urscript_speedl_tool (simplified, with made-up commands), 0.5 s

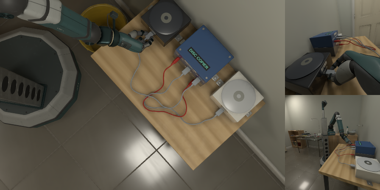R 27 1342 359, 58 62 52, 65 4 -76, 1, tips 12 38 122, 15 64 125, 7 45 63. Base. Camera 1373, 1 100 10, 100 -1 0

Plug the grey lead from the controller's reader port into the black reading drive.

speedl(in_tool([-0.003, 0.000, 0.004, 0.00, 0.00, 0.00]), a=5)
rq_move(255)
set_thumb([0.000, 0.000, 0.000])
set_index([0.000, 0.000, 0.000])
set_middle([0.000, 0.000, 0.000])
set_base([0.000, 0.000, 0.000])
